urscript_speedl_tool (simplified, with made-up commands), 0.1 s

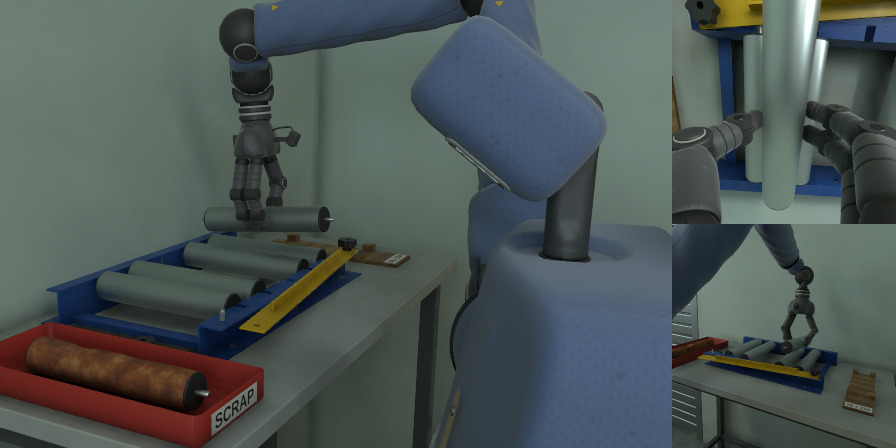R -128 283 1370, 10 99 -2, -41 2 -91, 42, tips 0 -33 176, 15 31 178, -15 31 178. Base. Camera 416, 1 21 98, 100 -3 0

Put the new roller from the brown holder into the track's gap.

speedl(in_tool([0.000, 0.225, -0.002, -0.02, 0.10, -0.01]), a=5)
rq_move(210)
set_thumb([0.000, 0.000, 0.000])
set_index([0.000, 0.000, 0.000])
set_middle([0.000, 0.000, 0.000])
set_base([0.000, 0.000, 0.00])
